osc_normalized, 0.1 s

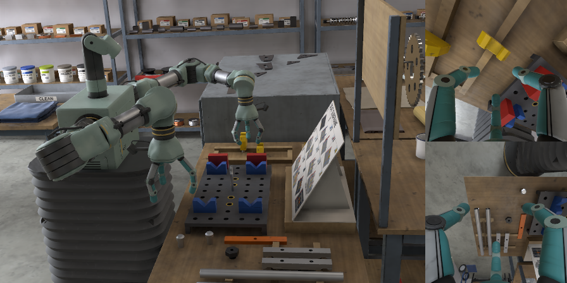R 328 -360 261, 0 0 -100, 50 87 0, 104, tips 0 -60 146, 52 30 147, -52 30 147. L 476 382 117, 3 -1 -100, 91 -41 3, 66, tips 0 41 146, 36 -21 146, -35 -21 146. Base. Camera 659 -1591 867, -15 92 -35, 99 14 -7

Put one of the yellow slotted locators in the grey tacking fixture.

[0.000, 0.000, 0.000, 0.000, 0.000, 0.000, -0.46, 0.000, 0.000, 0.000, 0.000, 0.000, 0.000, 0.000, 0.000, 0.000, 0.040, 0.035, -0.008, -0.003, -0.004, 0.104, 0.07, 0.000, 0.000, 0.000, 0.000, 0.000, 0.000, 0.000, 0.000, 0.000, 0.000, 0.000, 0.000]
